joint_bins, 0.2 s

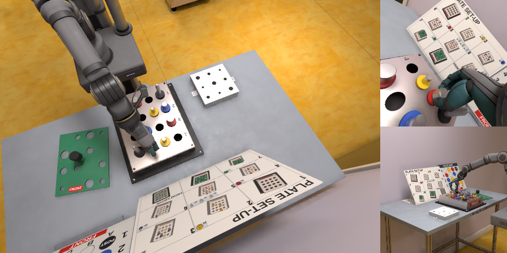R joints -6 22 5 94 -1 27 -1, 578 106 88, 0 0 -100, 98 20 0, 20, tips 13 23 104, 18 54 105, 4 56 105. Torso joints 493. Base. Camera 786 159 660, -35 13 -93, 39 92 -1

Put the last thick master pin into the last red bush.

128 129 128 128 128 127 128 62 129 122 130 128 132 129 128 131 129 128 128 128 128
